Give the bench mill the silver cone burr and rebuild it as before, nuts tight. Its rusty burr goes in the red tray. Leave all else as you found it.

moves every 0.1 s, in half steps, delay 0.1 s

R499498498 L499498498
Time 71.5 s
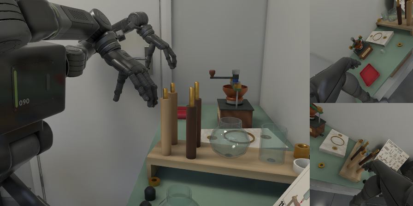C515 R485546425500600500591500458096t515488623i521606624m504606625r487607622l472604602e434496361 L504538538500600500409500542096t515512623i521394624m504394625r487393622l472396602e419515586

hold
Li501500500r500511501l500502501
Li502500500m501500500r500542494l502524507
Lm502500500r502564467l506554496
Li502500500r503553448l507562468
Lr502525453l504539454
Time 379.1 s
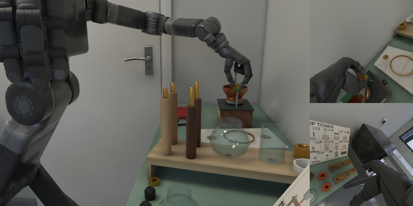C515 R472509320500600501537501407096t515488623i521606624m504606625r487607622l472604602e391483320 L573549486505600502413503548016t516468623i524437625m506438625r490459557l479460552e497493555

L502496504500582500500t501480493r500499499
L502496504499580498500i498511496m500511495
L502498504499582498500t500481493r499498499
L502496504499584498500i498511497m499510496
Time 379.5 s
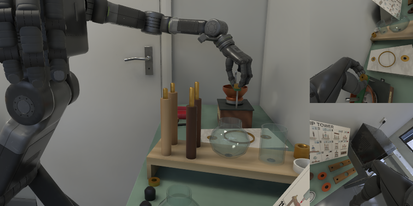C515 R472509320500600501537501407096t515488623i521606624m504606625r487607622l472604602e391483320 L574549486506600499449503586016t516468624i524437625m506438625r490458556l478458551e498495553

L501496502500586500500e530526437
L501496502500586500500t500480493
L501498502500576500500t499480493i498512496
L501496502500548500500
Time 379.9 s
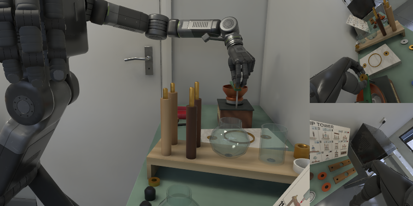C515 R472509320500600501537501407096t515488623i521606624m504606625r487607622l472604602e391483320 L574549486505600496500504600016t516468624i523437625m505439625r490457556l478458551e504498541

L499496503500520500500t499482494i499511496
hold
hold
L499496503t499488496i499506498m501506497
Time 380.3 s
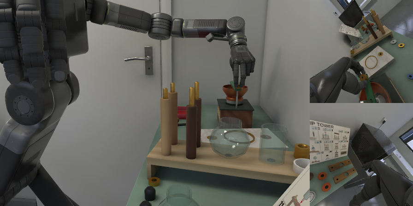C515 R472509320500600501537501407096t515488623i521606624m504606625r487607622l472604602e391483320 L574549486504600495508504600016t516469624i524438625m505439625r490457556l478458551e505498538

Lt500497500i499501500m500501500
Lt500501500i499499500m500499500
Lt500501500i499499500m499499500
L499496503t500502500i500498500m500498500
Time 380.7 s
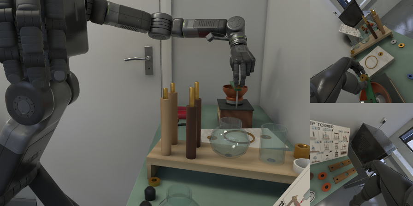C515 R472509320500600501537501407096t515488623i521606624m504606625r487607622l472604602e391483320 L574549486504600496508504600020t516471624i524435625m505437626r490457556l478458551e505497537

Lt500502500i500498500m500498500
Lt499506500i500494500m500493500r500501502l500501501
Lm500493500r501503503l501503503
L498498501m501495500r500502506l501502505
